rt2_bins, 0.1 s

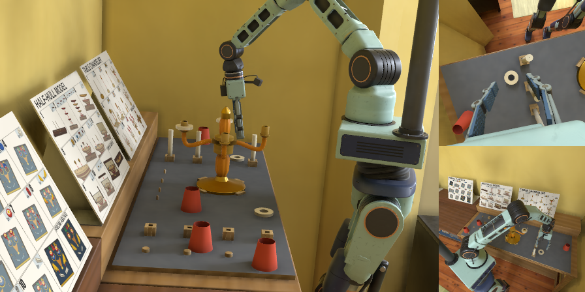R 463 -294 922, -16 -5 -99, -30 95 0, 76. Base. Camera 8 1759 1418, 24 -94 -26, -96 -26 6

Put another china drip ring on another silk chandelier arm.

0 128 127 117 128 127 129 115 128 128 128
